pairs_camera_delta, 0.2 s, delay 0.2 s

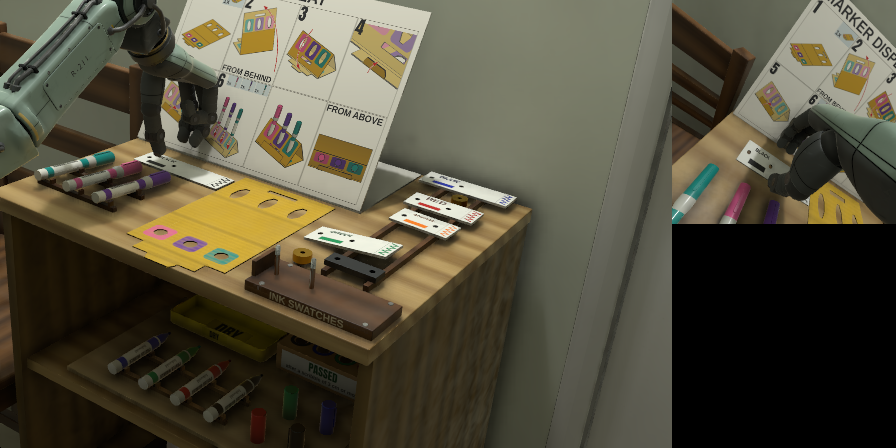R -241 -127 1359, -9 90 43, 54 -32 78, 45, tips 19 24 149, 31 88 150, 8 89 150, -13 48 80. Camera 537, 9 -90 -43

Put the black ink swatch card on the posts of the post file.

position x=+0 y=+25 z=+12 thumb thumb_x=+0 thumb_y=+0 thumb_z=+0 index index_x=+0 index_y=+0 index_z=+0 middle middle_x=+1 middle_y=+0 middle_z=+0 ring ring_x=+0 ring_y=+0 ring_z=-1
